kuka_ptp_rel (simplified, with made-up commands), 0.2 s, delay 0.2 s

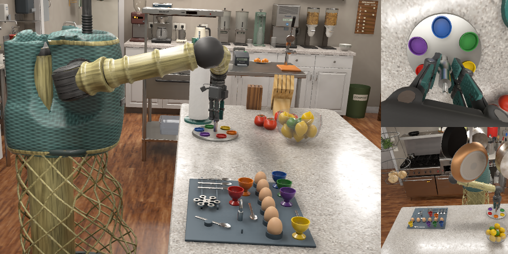R joints 106 1 75 98 -75 -73 -62, 576 276 95, 0 1 -100, 42 91 1, 25. Torso joints 686. Base. Camera 751 -1898 665, -13 95 -28, 99 15 4

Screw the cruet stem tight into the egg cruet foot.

PTP_REL {A1 1.66, A2 -0.71, A3 -1.72, A4 -0.19, A5 1.80, A6 1.45, A7 21.78}
GRIP(0.2)
